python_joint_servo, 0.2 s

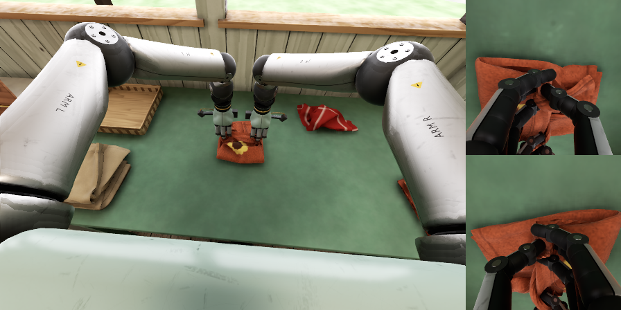R joints 95 5 -121 65 -64 17 -29, 617 -60 48, -1 0 -100, -100 -2 1, 0, tips 0 -6 140, 23 -7 142, 0 11 149, -23 -6 143. L joints 97 8 -123 69 -62 17 -26, 617 80 52, 0 0 -100, 100 2 0, 1, tips 0 5 141, 23 7 142, 0 -14 148, -23 4 144. Torso joints 740. Base. Head 5 57. Camera 126 6 652, 53 4 -84, 8 -100 0
right.servo_j([1.655, 0.091, -2.113, 1.128, -1.115, 0.304, -0.509])
right.gripper.move(0.000)
right.move_thumb(0.000, -0.006, 0.140)
right.move_index(0.023, -0.007, 0.142)
right.move_middle(0.000, 0.011, 0.149)
right.move_ring(-0.023, -0.006, 0.143)
left.servo_j([1.688, 0.146, -2.145, 1.205, -1.076, 0.298, -0.453])
left.gripper.move(0.001)
left.move_thumb(0.000, 0.005, 0.141)
left.move_index(0.023, 0.007, 0.142)
left.move_middle(0.000, -0.014, 0.148)
left.move_ring(-0.023, 0.004, 0.144)
torso.move(0.740)
base.move(0.000, 0.000, 0.000)
head.move(0.079, 1.000)

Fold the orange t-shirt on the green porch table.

right.gripper.move(0.050)
right.move_thumb(0.000, -0.039, 0.145)
right.move_index(0.023, 0.032, 0.147)
right.move_middle(0.000, 0.034, 0.146)
right.move_ring(-0.023, 0.035, 0.147)
left.servo_j([1.688, 0.146, -2.145, 1.206, -1.076, 0.297, -0.452])
left.gripper.move(0.048)
left.move_thumb(0.000, 0.037, 0.145)
left.move_index(0.023, -0.032, 0.147)
left.move_middle(0.000, -0.032, 0.147)
left.move_ring(-0.023, -0.029, 0.147)
head.move(0.078, 0.998)
